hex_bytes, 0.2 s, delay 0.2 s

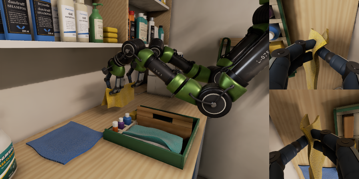R -1 214 856, -21 97 16, 77 26 -58, 2, tips 0 -17 145, 12 1 146, -12 3 146. L -101 215 725, -20 97 16, -76 -26 59, 1, tips 0 13 144, 12 -4 146, -12 -6 144. Base. Camera 386, 1 27 96, 100 -2 0

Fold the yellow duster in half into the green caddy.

800800800800800800FFF800800800800800800800800800800800800800800800FFF800800800800800800800800800800800800
